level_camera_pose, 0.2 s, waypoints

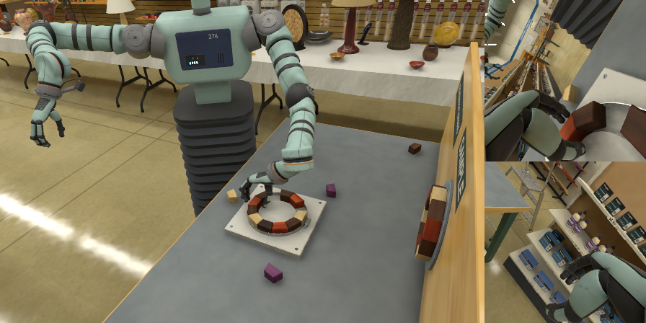R -572 433 818, 0 100 0, -37 0 -93, 41, tips 12 12 104, 17 66 105, 4 67 105. L -9 634 730, -20 97 -12, 87 11 -49, 42, tips 12 -12 104, 17 -66 105, 4 -66 105. Base. Camera 676, -4 56 83, 100 8 0
R357608455500600500463500407041t500500500i500500500m500500500 L498659432480597488587511451042t500500500i500500500m500500500 B500500500

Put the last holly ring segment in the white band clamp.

L498655433480597487587511452042m500499500
